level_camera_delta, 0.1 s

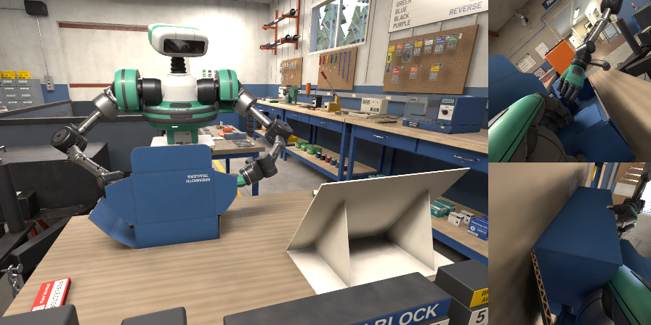R -300 410 699, 22 48 -85, 98 -6 21, 0, tips 20 37 107, 19 51 108, 7 45 62, -11 43 56, -22 42 51. L -108 378 792, -46 88 -11, 85 47 23, 48, tips 15 -15 125, 21 -78 126, 4 -78 125, -13 -79 122, -27 -81 109. Base. Camera 1252, 0 29 96, 100 0 0

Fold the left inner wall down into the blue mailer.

R500506500497500499501t499512494i502488491m500500500r500500500l500500500 L497506498503500487498t500499500i500500499m500500500r500500500l500500500 B500500500
